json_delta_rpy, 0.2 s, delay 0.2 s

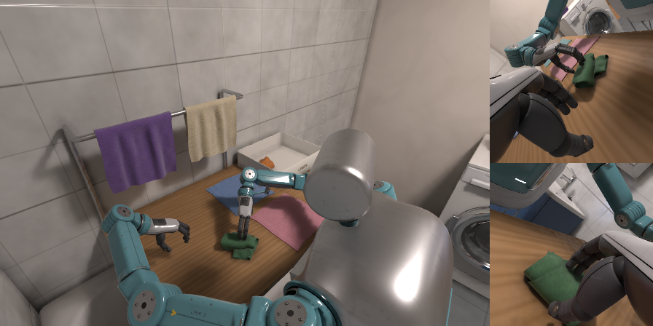R 477 -44 46, -17 29 -94, -48 81 34, 54, tips 15 12 124, 21 81 125, 4 81 125. L 588 183 97, -6 -19 -98, 31 93 -20, 46, tips 15 -16 124, 21 -77 125, 4 -77 125. Base. Camera 30 456 762, 57 -64 -51, -75 -66 -1

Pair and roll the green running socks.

{"right": {"position": {"x": 0.1, "y": 0.6, "z": -5.7}}, "left": {"grip": 0.49}}
